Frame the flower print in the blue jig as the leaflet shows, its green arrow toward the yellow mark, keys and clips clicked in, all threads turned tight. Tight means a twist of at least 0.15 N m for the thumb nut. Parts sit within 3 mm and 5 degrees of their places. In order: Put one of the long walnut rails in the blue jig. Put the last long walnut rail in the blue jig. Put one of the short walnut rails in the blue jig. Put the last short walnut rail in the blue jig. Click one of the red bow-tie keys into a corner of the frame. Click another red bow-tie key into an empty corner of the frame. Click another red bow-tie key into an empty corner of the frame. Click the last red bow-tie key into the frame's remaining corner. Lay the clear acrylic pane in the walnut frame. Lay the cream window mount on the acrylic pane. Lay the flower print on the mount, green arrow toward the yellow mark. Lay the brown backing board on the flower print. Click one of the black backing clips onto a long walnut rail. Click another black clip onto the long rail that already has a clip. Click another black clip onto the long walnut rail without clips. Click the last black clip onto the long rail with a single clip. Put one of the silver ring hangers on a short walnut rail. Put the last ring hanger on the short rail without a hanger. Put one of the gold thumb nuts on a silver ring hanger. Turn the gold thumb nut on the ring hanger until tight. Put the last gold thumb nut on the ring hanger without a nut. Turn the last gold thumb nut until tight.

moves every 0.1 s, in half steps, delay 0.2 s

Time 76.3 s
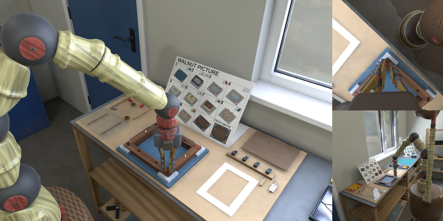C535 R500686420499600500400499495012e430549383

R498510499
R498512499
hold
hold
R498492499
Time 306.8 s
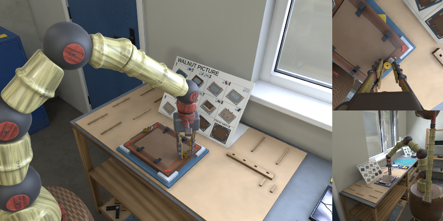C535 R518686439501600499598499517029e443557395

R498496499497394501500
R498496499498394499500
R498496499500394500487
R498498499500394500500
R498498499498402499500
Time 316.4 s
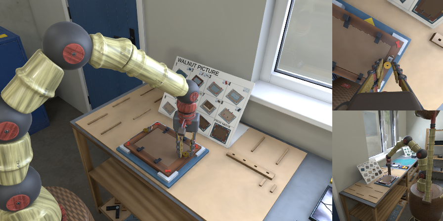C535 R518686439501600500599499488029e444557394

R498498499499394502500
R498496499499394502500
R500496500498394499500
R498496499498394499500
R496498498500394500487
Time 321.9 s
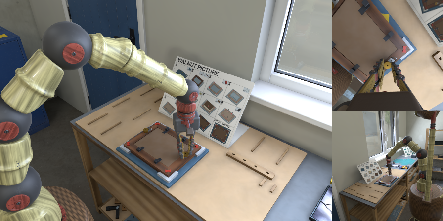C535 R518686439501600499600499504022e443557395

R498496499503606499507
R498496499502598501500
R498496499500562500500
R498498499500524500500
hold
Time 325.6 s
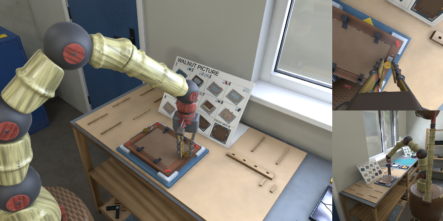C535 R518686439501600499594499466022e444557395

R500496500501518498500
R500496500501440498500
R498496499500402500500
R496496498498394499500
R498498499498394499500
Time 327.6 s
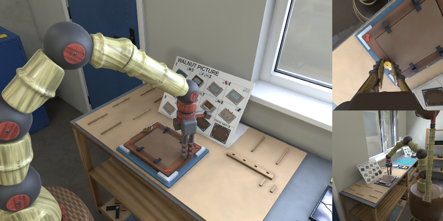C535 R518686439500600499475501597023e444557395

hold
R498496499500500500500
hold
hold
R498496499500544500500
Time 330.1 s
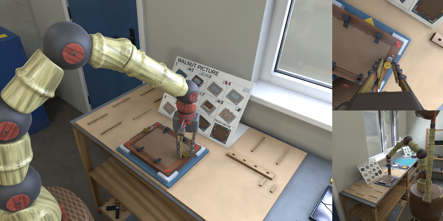C535 R518686439501600500599499488028e443556394

R497498501500394500500
R498496499500394500500
R498496499498394499500
R498496499498394499500
R498498499497394501488
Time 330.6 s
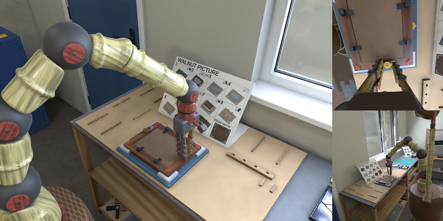C535 R518686439501600500565500576028e444557395

R498498499499394502500
R498496499500408500500
R498496499500482500500
R498496499501560498500
R498496499501598498500
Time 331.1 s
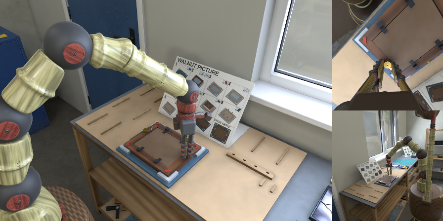C535 R518686439501600500484501599024e444557395

R498496499503606499500
R498496499502606501490
R498496499502602501500
R498496499500482500500
hold
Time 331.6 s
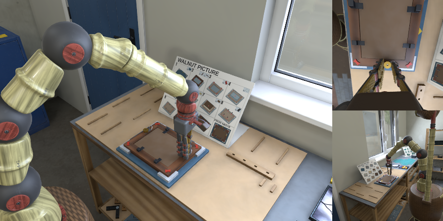C535 R518686439501600500567500574023e443556394

hold
hold
hold
R497496501501516498500
R497496501501532498500
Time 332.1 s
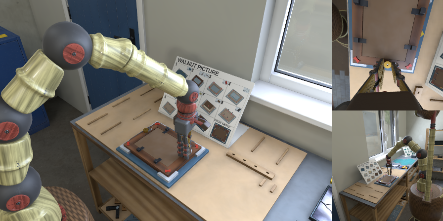C535 R518686439501600500553500585022e444557394

R497496501501540498500
R498496499503540499500
R498496499502526501500
hold
R497496501
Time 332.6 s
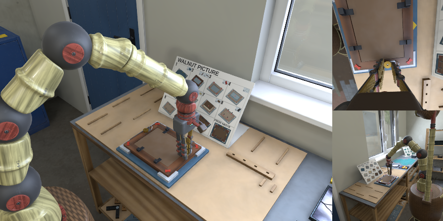C535 R518686439501600500574500567022e443556394

hold
hold
R497496501501502498510
R497496501501502498507
hold
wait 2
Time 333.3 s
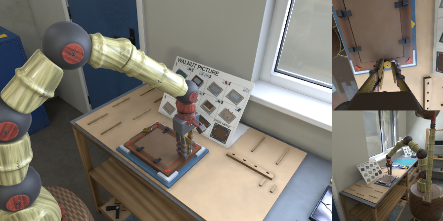C535 R518686439501600500575499566022e443556394

hold
R497472496
R496426495
R489396490500500500531
R481400481
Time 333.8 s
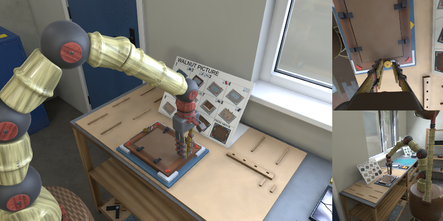C535 R518682439501600500576499565029e442556394

R479422476
R481440479
R486460484
R489474490
R494484495
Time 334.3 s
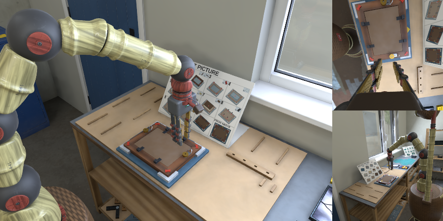C535 R514661435502600500576499565038e431547387

R497490496
hold
hold
hold
hold
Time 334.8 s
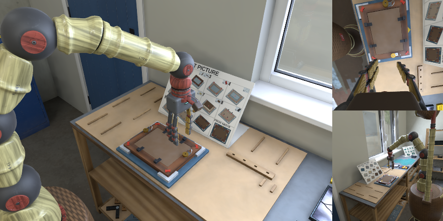C535 R513658434501600500576499565060e429546385

hold
hold
hold
hold
hold
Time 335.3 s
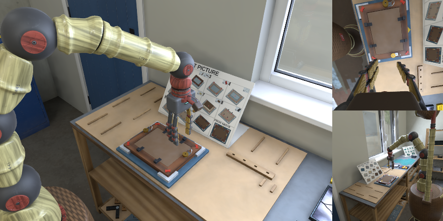C535 R513658434501600500576499565060e429546385

done
